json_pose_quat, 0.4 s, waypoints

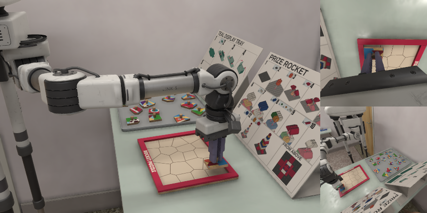R 747 -332 60, 0 0 -100, -95 -31 0, 11. Base. Camera 472 -994 526, 17 90 -41, 98 -19 -2
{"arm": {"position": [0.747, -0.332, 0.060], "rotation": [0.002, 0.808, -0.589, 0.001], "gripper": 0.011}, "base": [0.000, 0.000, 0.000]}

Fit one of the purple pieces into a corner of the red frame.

{"arm": {"position": [0.750, -0.331, 0.052], "rotation": [0.003, 0.809, -0.587, 0.001], "gripper": 0.001}}
